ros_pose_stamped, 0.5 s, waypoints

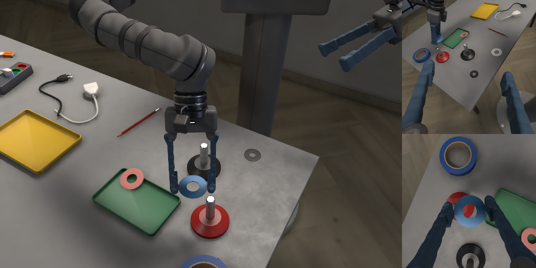R 649 -192 130, 43 5 -90, 9 -100 0, 59. L 384 111 287, 23 -82 -52, -95 -7 -31, 124. Camera 1102 -140 702, -73 -5 -69, -7 100 0
right_pose: {position: {x: 0.6487, y: -0.1916, z: 0.1302}, orientation: {x: -0.974, y: -0.046, z: -0.223, w: 0.013}}
right_gripper: {position: 0.0589}
left_pose: {position: {x: 0.3845, y: 0.1108, z: 0.2874}, orientation: {x: 0.587, y: -0.644, z: 0.438, w: 0.221}}
left_gripper: {position: 0.1240}

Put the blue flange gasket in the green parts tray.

right_pose: {position: {x: 0.6260, y: -0.3094, z: 0.0881}, orientation: {x: -0.970, y: 0.042, z: -0.241, w: -0.009}}
right_gripper: {position: 0.0563}
left_pose: {position: {x: 0.3844, y: 0.1107, z: 0.2875}, orientation: {x: 0.587, y: -0.644, z: 0.438, w: 0.220}}
